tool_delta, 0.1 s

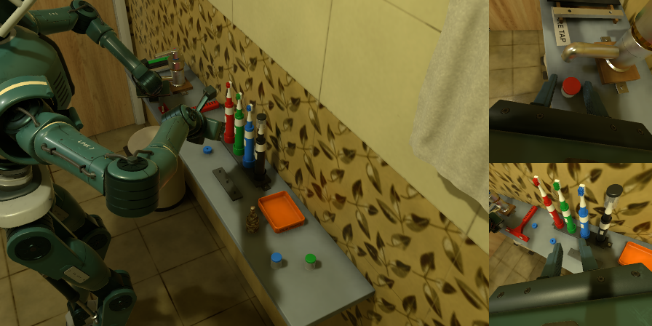R -75 776 992, 32 64 70, 90 2 -43, 29. L -318 982 1449, -11 70 71, 99 1 15, 46. Camera 1003, 0 67 74, 100 0 0

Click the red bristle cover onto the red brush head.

R500500500 L500500500500500500463
